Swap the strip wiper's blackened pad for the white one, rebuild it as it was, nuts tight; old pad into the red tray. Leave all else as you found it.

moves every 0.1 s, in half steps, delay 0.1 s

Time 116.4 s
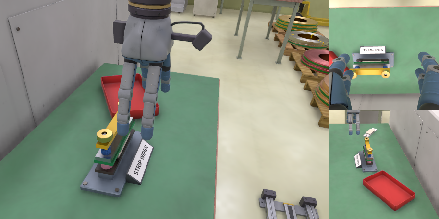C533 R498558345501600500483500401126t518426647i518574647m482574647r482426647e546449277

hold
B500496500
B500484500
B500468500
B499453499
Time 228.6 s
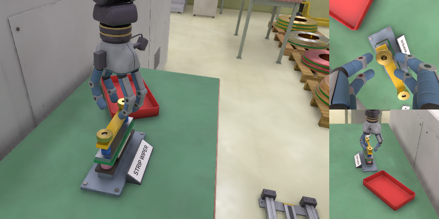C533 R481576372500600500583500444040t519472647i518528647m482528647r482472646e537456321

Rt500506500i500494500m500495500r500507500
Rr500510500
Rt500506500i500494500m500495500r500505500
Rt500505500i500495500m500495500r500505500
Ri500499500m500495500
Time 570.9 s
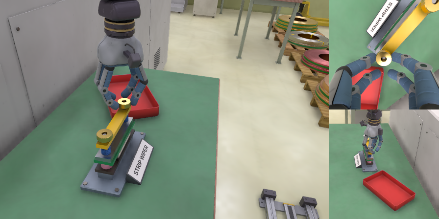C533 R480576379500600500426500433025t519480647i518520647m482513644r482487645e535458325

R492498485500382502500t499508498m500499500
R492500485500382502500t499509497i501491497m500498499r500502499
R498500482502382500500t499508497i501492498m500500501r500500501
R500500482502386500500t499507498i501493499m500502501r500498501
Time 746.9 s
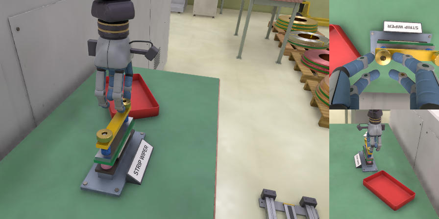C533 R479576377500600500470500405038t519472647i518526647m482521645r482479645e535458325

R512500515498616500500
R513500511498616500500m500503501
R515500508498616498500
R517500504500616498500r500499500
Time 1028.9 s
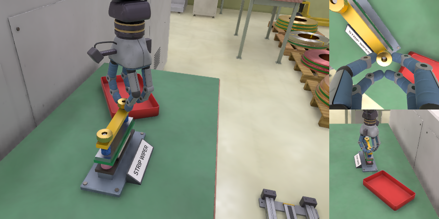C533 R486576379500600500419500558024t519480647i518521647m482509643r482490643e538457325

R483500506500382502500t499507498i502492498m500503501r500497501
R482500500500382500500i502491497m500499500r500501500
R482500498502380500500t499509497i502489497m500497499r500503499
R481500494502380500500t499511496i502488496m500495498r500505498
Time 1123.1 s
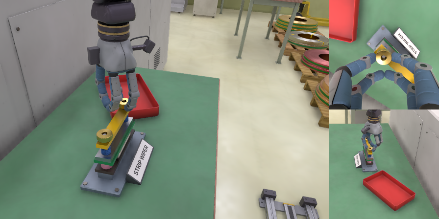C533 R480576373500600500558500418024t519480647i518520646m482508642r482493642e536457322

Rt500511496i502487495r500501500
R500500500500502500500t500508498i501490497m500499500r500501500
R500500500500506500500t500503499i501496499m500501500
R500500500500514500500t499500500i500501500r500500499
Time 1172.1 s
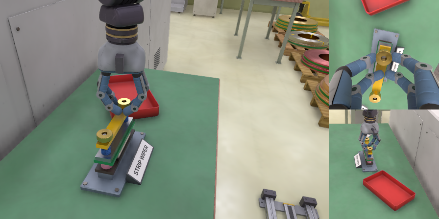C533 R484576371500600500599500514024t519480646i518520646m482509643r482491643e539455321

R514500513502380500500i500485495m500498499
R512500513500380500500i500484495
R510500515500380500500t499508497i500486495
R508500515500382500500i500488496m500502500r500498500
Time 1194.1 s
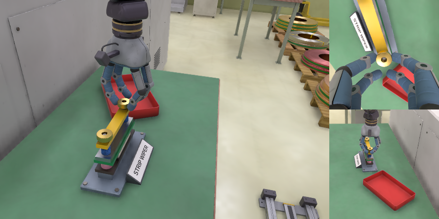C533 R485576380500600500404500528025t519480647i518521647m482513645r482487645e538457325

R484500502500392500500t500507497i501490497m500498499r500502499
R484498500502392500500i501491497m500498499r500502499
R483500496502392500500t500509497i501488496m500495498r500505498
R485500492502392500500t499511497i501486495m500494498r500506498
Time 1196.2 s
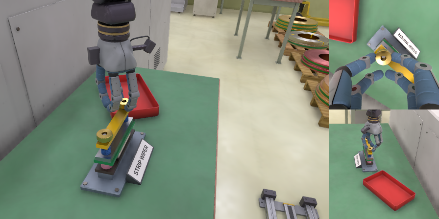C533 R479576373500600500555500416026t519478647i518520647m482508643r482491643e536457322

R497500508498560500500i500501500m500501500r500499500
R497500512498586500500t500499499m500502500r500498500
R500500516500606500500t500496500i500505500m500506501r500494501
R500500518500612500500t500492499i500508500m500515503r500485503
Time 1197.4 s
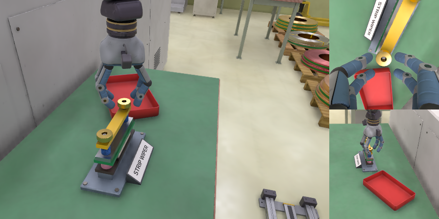C533 R483576380500600500400500492041t519471647i518528647m482527647r482473647e537458326

R517500494500614500500
R515500492500614500500
R513500488500614500500
R511500487498614500500
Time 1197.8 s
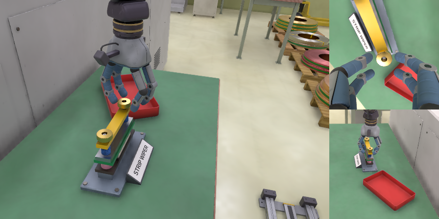C533 R486576379500600500425500566041t519471647i518528647m482528647r482472647e539456324

R508500485498614500500
R506500483498614500500
R500500482500614500500
R498500482500614498500
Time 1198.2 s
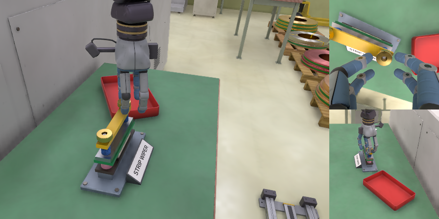C533 R488576376500600500485500599041t519471647i518528647m482528647r482472647e540455323

R496500484498614498500
R492500487498614500500
R488500487500614500500
R484500488500614500500
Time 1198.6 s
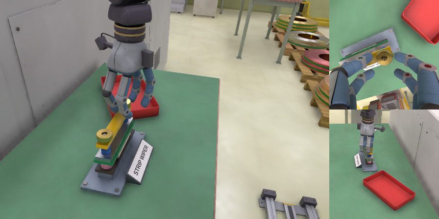C533 R487576373500600500568500573041t519471647i518528647m482528647r482472647e540455321

R483500492500614500500
R483502496498614500500
R484502500498614500500
R484500502498614500500
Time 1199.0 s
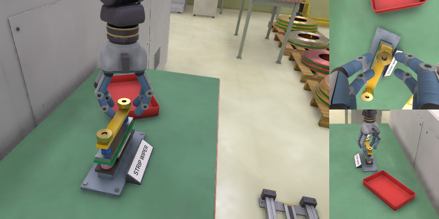C533 R483576371500600500600500502041t519471647i518528647m482528647r482472647e538455321

R486500502500590500500
R492500501500548500500
hold
hold
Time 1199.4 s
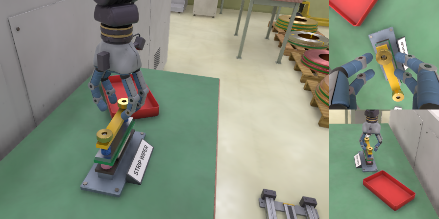C533 R481576372500600500588500453041t519471647i518528647m482528647r482472647e537456321

hold
Rt499504500i500496500m500497500r500504500
Rt499507500i500495500m500495500r500505500
Rt500505500i500495500r500505500
Rt500505500i500495500m500495500r500505500
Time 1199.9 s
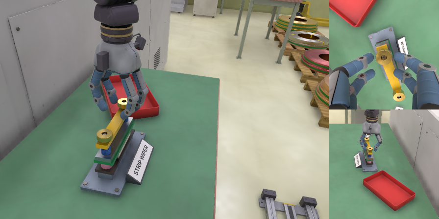C533 R481576372500600500588500453035t518475647i518526647m482526647r482474647e537456321

Rt500505500i500495500m500495500r500505500
Ri500495500m500495500r500505500
Rt500504498i500494498m500495498r500505498
Rt500508496i500488495m500491496r500510496
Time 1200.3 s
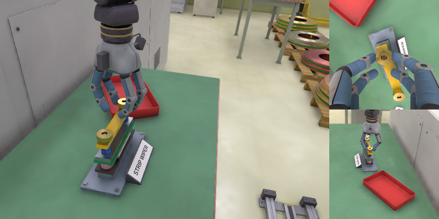C533 R481576372500600500588500453026t518479647i518521647m482519647r482481647e537456321

Rt500511495i500483493m500487494r500513494
Ri500484494m500489496r500511496
R500498500500496500500t500512496i500484494m500492498r500507498
R502498500500486500500
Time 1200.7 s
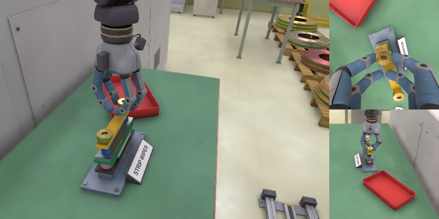C533 R481577372500600500588500453024t518480646i518520646m482508641r482493641e537456321

R504498500500470500500m500498500
R508498499500450500500
R512498499502426500500
R516500498502402500500
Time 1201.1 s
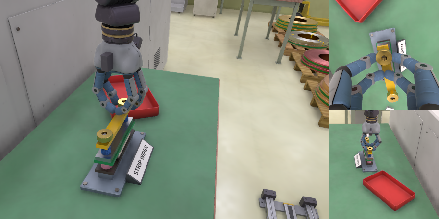C533 R482576371500600500597500477024t519480646i518520646m482507642r482493642e538455321

R516500500502388500500
R517500504500384500500
R515498508500384500500
R512498513502384500500
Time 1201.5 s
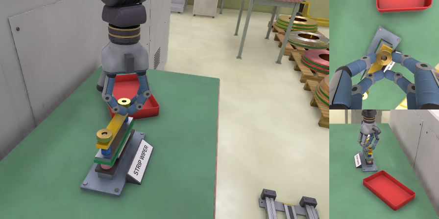C533 R486576372500600500586500551024t519480646i518521646m482507642r482493642e540455321

R510500515502382502500
R508500515500382502500t499510497i500484495m500499500r500501500
R508500515500382500500i500485495m500501500r500500501
R500500518502384500500t499509497
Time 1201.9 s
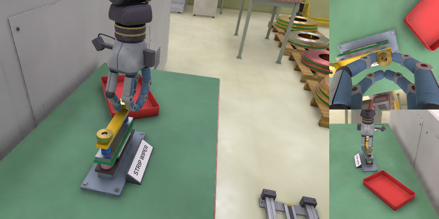C533 R488576375500600500522500597024t519481646i518521646m482507642r482493642e540455322

R498500516502384500500i501486496r500499500
R498500516500382500500t499508497i501488496m500502501r500498500
R492500515500382500500t499507497r500497500
R489500513502382500500t499507498i501489497m500503501
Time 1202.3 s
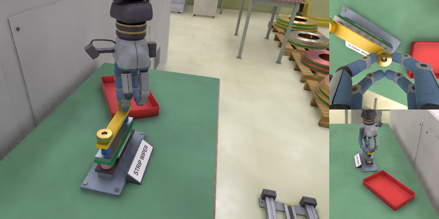C533 R487576378500600500444500583024t519480646i518520646m482509643r482492643e539456324

R485500510502384500500t500508497i501488496m500501500r500499500
R485500508502382500500t500511497i501485495m500497499r500504499
R485500506502382500500t500512496i501484494m500495498r500505498
R482500500500384500500t499511496i501485495m500497499r500503499
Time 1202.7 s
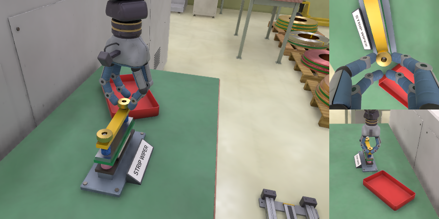C533 R484576380500600500404500527024t519480646i518520646m482510643r482490643e538457325

R482500498500384500500i501484495m500498499r500502499
R482500498502384502500t498509497i501487496m500501501r500499501
R483500492502382502500t499509497i501488497m500502501r500498501
R485498490502382502500t499508497i501490497r500497501
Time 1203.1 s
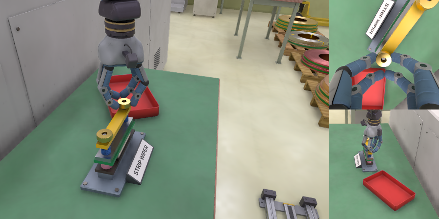C533 R481576379500600500420500440024t519480647i518520646m482508643r482493642e536458325

R490500485500382500500i501490497m500502501
R492500485502384502500i501490497m500502501r500498501
R496500482502384500500i502490496m500501500
R500500482502384500500t499510497i502487496m500499499r500501500
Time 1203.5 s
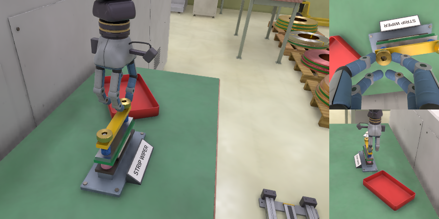C533 R479576376500600500488500401024t519479646i518520647m482510644r482490643e536458324

R498500484500394500500i502487496m500498499r500503499
R505500487500416500500t499511496i502486495m500497498
R505500491500444500500i502486495m500498499
Rt500510496i502486495
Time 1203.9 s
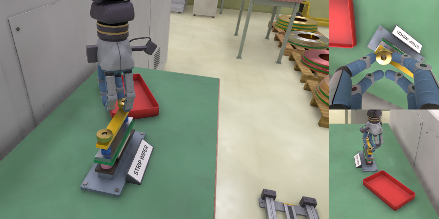C533 R479576374500600500552500415024t519480647i518520646m482508642r482492643e536457322

Rt500510497i502488496m500501501
Ri502488496
Ri502487495m500500501
R500500500500502500500t500505499i501493498m500499500
R498500500500508500500t500500499i500499500m500499499
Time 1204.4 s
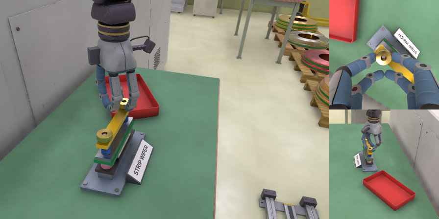C533 R480576373500600500557500418024t519479647i518520646m482508643r482492643e536457322

R498500502500520500500t500499500i500501500m500500499r500499500
R496500504500534500500i500501500m500501499
R497500508500556500500t500499500i500501500m500502500r500498500
R497500512498584500500i500501499m500503500r500498500
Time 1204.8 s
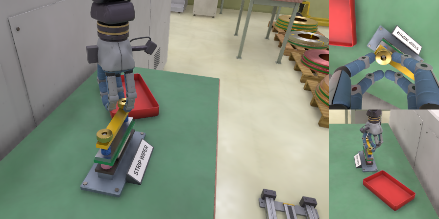C533 R479576374500600501536500407028t519477647i518522647m482509642r482492643e536457323

R500500516498602500500t500496500i500505500m500506501r500494501
R500500516498608500500t500493500i500507500m500514503r500485503
R502500516500608500500t499494499i500506500m500515503r500484503
R506500515500608500500t499498500i500503500m500513503r500487503
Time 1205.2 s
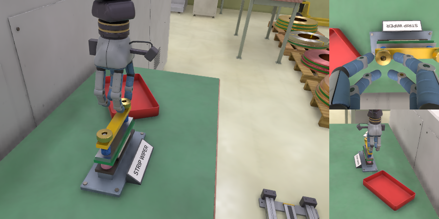C533 R479576377500600500465500406040t519471647i518527647m482520644r482480645e535458325

R510500515500608500500r500493501
R514502513498608500500m500504501r500496501
R515502508498608500500m500502501
R515500504498608498500
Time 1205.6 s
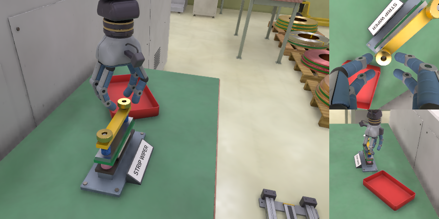C533 R481576380500600500415500448040t518472647i518528646m482527646r482473646e536458325

R516498502498608498500
R516500502500610500500
R516500498500610500500
R515500494500608500500
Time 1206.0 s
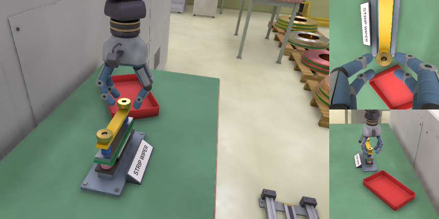C533 R485576380500600500405500531040t518472647i518528646m482528647r482473647e538457325

R515500490498608500500
R513500488498608500500
R507500491500586500500
R504500496500546500500
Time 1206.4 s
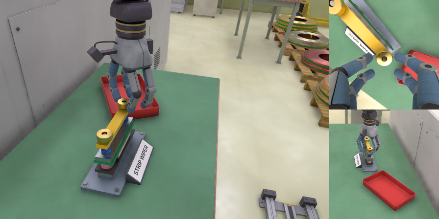C533 R487576378500600500448500585040t518472647i518528646m482528647r482472647e540456324

hold
hold
hold
Rt500504500i500497500m500497500r500504500
Rt500506500i500493500m500495500r500505500
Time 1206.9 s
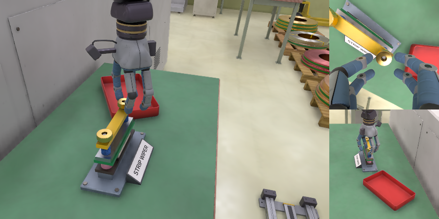C533 R487576378500600500453500588039t518472647i518528646m482527647r482473647e540456324

Ri500495500m500495500r500505500
Rt500506500i500495500m500495500r500505500
Rt500505500i500495500m500495500r500505500
Rt500501500i500499500m500499500r500501500
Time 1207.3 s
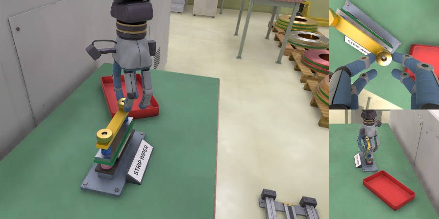C533 R487576378500600500453500588027t518479647i518522647m482521647r482479647e540456324

Rt500505498i500494498m500494498r500506498
Rt500509497i500487496m500489496r500511496
Rt500512495i500484494m500485494r500515494
Rm500489496
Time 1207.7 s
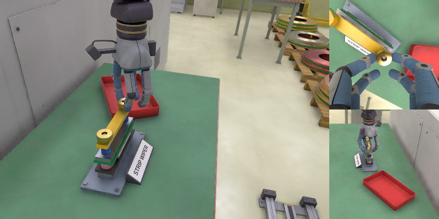C533 R487576378500600500453500588025t518480647i518521646m482514644r482486644e540456324

R500500500500496500500t500513495i500482494m500492497r500508497
R498500502500486500500t500513496m500496499r500504499
R496500504500468500500r500503500
R495500507500450500500
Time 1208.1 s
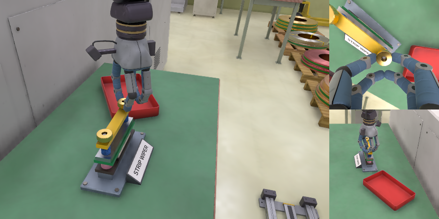C533 R487576378500600500444500583024t518480647i518520646m482507642r482494642e539456324

R493500507500428500500t500512496i500484495m500498500r500502500
R489500507502406500500t500510497i500486496m500500501r500499501
R485500508502392500500t499508497i500488496m500502501r500497501
R485498508502388500500t499506498i500491497m500504501r500495501
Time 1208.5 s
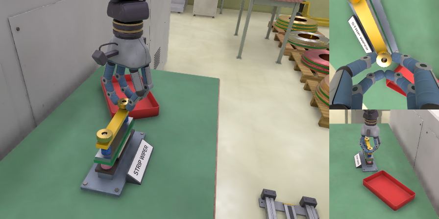C533 R485576379500600500407500537023t520481647i518520646m482508643r482493643e538457325

R485500508502388500500t499505499i500493498m500506502r500494502
R484500502500388502500t499505499i501495499m500506502r500494502
R484500498500388502500t499506498i501493498m500503501r500498501
R485500492502388500500t499507498i501492498m500500499
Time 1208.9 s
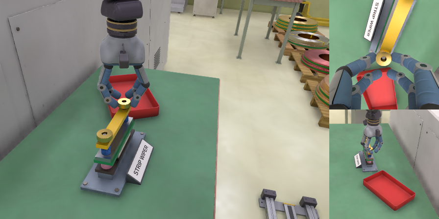C533 R482576380500600500408500461025t519479647i518520647m482513645r482487645e536458326

R485500492502388500500i501492497m500499499
R486500487502388500500t499508497i501491497m500498499r500502499
R490500485500388500500i501490497r500503499
R492498485500388502500t499509497i501490497m500498500
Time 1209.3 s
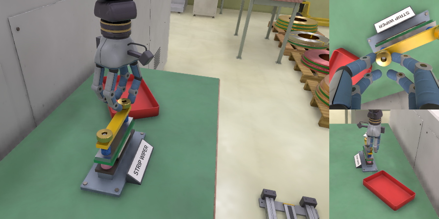C533 R479576377500600500462500407025t519479647i518520646m482512644r482488644e535458325

R498498482500388502500t500511496i501489496m500497499r500504498
R502498482502388502500i501488496m500497499
R502500484502398500500i501488496r500502499
R503500488500418500500t499510497i501489497m500499500
